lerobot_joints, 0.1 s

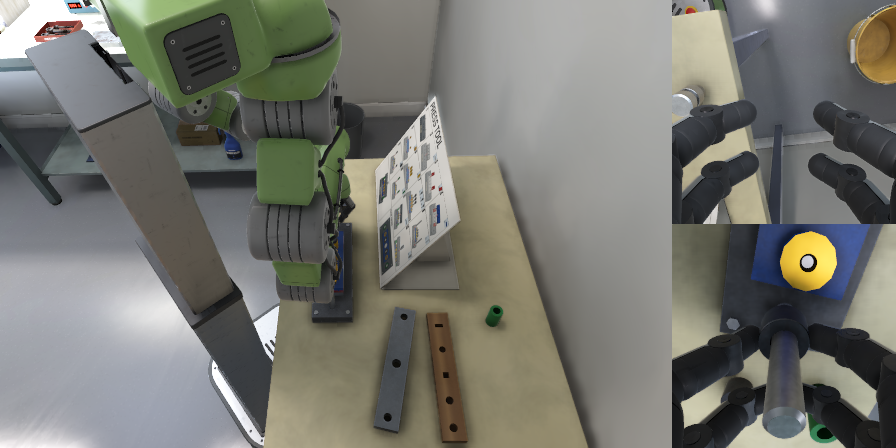R joints -45 -39 37 104 140 122 28, 254 -15 73, 3 7 -100, -91 42 0, 23, tips 18 -19 146, 18 20 147, -18 5 142, -18 -6 141. L joints 12 -9 39 86 111 158 -39, 451 277 150, 0 0 -100, 75 66 0, 33, tips 19 25 147, 18 -24 146, -18 -24 147, -18 24 146. Torso joints 826. Base. Camera -167 -625 927, 37 52 -77, 78 -63 -5
{"right_j1.pos": -44.9, "right_j2.pos": -38.7, "right_j3.pos": 37.0, "right_j4.pos": 104.4, "right_j5.pos": 139.7, "right_j6.pos": 121.9, "right_j7.pos": 28.1, "right_grip.pos": 18, "right_thumb_x.pos": 18.4, "right_thumb_y.pos": -19.0, "right_thumb_z.pos": 146.5, "right_index_x.pos": 18.4, "right_index_y.pos": 19.9, "right_index_z.pos": 146.6, "right_middle_x.pos": -18.4, "right_middle_y.pos": 5.2, "right_middle_z.pos": 141.6, "right_ring_x.pos": -18.4, "right_ring_y.pos": -5.6, "right_ring_z.pos": 141.3, "left_j1.pos": 12.1, "left_j2.pos": -9.0, "left_j3.pos": 39.1, "left_j4.pos": 86.3, "left_j5.pos": 111.4, "left_j6.pos": 157.7, "left_j7.pos": -39.3, "left_grip.pos": 26, "left_thumb_x.pos": 18.8, "left_thumb_y.pos": 24.8, "left_thumb_z.pos": 147.0, "left_index_x.pos": 18.4, "left_index_y.pos": -24.3, "left_index_z.pos": 146.2, "left_middle_x.pos": -18.4, "left_middle_y.pos": -23.9, "left_middle_z.pos": 146.6, "left_ring_x.pos": -18.4, "left_ring_y.pos": 24.2, "left_ring_z.pos": 146.2, "t1.pos": 825.6, "forward.pos": 0.0, "left.pos": 0.0, "turn_left.pos": 0.0}

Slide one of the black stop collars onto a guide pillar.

{"right_j1.pos": -44.8, "right_j2.pos": -37.6, "right_j3.pos": 34.1, "right_j4.pos": 103.5, "right_j5.pos": 142.2, "right_j6.pos": 117.5, "right_j7.pos": 30.5, "right_grip.pos": 7, "right_thumb_x.pos": 18.4, "right_thumb_y.pos": 3.2, "right_thumb_z.pos": 136.8, "right_index_x.pos": 18.4, "right_index_y.pos": -10.3, "right_index_z.pos": 132.4, "right_middle_x.pos": -18.4, "right_middle_y.pos": -8.4, "right_middle_z.pos": 133.9, "right_ring_x.pos": -18.4, "right_ring_y.pos": 8.0, "right_ring_z.pos": 133.8, "left_j1.pos": 12.1, "left_j2.pos": -9.0, "left_j3.pos": 39.1, "left_j4.pos": 86.3, "left_j5.pos": 111.5, "left_j6.pos": 157.7, "left_j7.pos": -39.3, "left_grip.pos": 26, "left_thumb_x.pos": 18.8, "left_thumb_y.pos": 24.8, "left_thumb_z.pos": 147.1, "left_index_x.pos": 18.4, "left_index_y.pos": -24.2, "left_index_z.pos": 146.2, "left_middle_x.pos": -18.4, "left_middle_y.pos": -24.0, "left_middle_z.pos": 146.0, "left_ring_x.pos": -18.4, "left_ring_y.pos": 24.3, "left_ring_z.pos": 146.1, "t1.pos": 825.6, "forward.pos": -0.1, "left.pos": 0.1, "turn_left.pos": 0.0}
